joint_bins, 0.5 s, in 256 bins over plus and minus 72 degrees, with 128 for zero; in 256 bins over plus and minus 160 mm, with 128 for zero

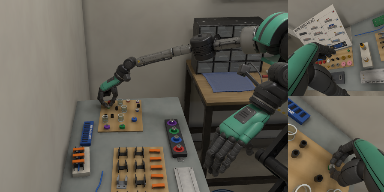R joints 64 58 -71 27 -77 36 160, 539 -677 26, 0 0 -100, 93 -37 0, 8, tips 16 38 122, 23 60 124, 6 61 124, -10 40 65, -21 39 58. L joints 66 34 -32 101 42 -103 34, 564 191 321, 0 0 -100, -100 0 0, 96, tips 15 12 123, 21 -106 124, 4 -106 125, -13 -107 122, -28 -104 102. Torso joints 284. Base. Camera 1029 693 827, -39 -79 -47, -90 44 0

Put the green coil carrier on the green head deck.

128 126 129 125 129 128 125 54 127 120 131 129 132 129 128 130 129 128 128 129 127 128 129 128 128 128 128 128 128 128 255 128 128 128 128 128 128 128 128 128 128 128 128 128 128 128 128 128 128 128
